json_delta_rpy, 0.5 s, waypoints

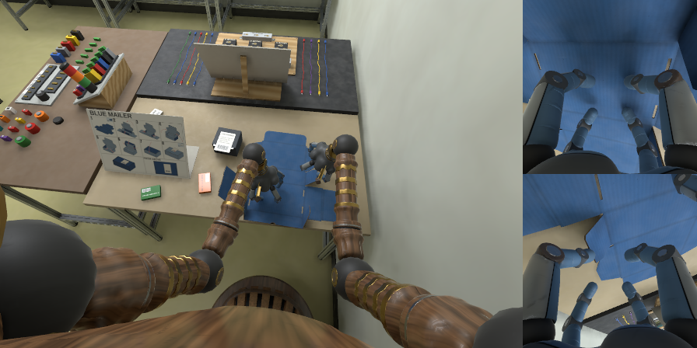R 714 -135 92, 31 20 -93, 80 47 37, 75, tips 0 -47 178, 47 0 179, 0 47 179, -48 0 179. L 577 50 28, -1 -23 -97, -71 69 -15, 74, tips 0 46 178, 47 0 179, 0 -47 179, -45 1 178. Base. Camera 95 8 1020, 49 8 -87, 16 -99 0

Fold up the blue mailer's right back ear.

{"right": {"position": {"x": -0.2, "y": 66.1, "z": -10.2}, "rotation": {"roll": 6.4, "pitch": -1.8, "yaw": -0.1}, "thumb": {"thumb_x": 0.0, "thumb_y": -0.7, "thumb_z": 1.0}, "index": {"index_x": 0.7, "index_y": -0.7, "index_z": 0.0}, "middle": {"middle_x": 0.0, "middle_y": 0.0, "middle_z": 0.1}, "ring": {"ring_x": 0.3, "ring_y": 0.0, "ring_z": -0.1}}, "left": {"position": {"x": -0.5, "y": 1.0, "z": -16.3}, "rotation": {"roll": -2.0, "pitch": -0.5, "yaw": 0.0}, "grip": 0.44, "thumb": {"thumb_x": 0.0, "thumb_y": 11.4, "thumb_z": 4.0}, "index": {"index_x": 0.4, "index_y": 0.0, "index_z": 0.1}, "middle": {"middle_x": 0.0, "middle_y": 0.4, "middle_z": -0.3}, "ring": {"ring_x": -22.9, "ring_y": -2.9, "ring_z": 4.1}}, "base": {"forward": 0.0, "left": 0.4, "turn_left": 0.1}}
